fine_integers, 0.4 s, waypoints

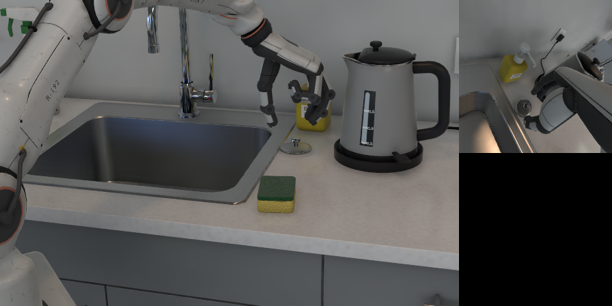R 774 362 989, -1 0 -100, 97 -25 -1, 63, tips 21 24 177, 34 109 178, 8 109 178, -14 57 94, -30 56 84. Camera -44 -923 1514, 43 82 -37, 88 -47 -3
77425,36180,98888,-24809,-19178,83,6339,2142,2440,17676,3359,10880,17810,850,10938,17799,-1413,5740,9370,-3009,5555,8436

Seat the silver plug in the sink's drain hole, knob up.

77724,36434,98881,-24845,-19131,-84,6388,2068,2406,17674,3387,10903,17809,846,10942,17795,-1419,5739,9390,-3004,5549,8356
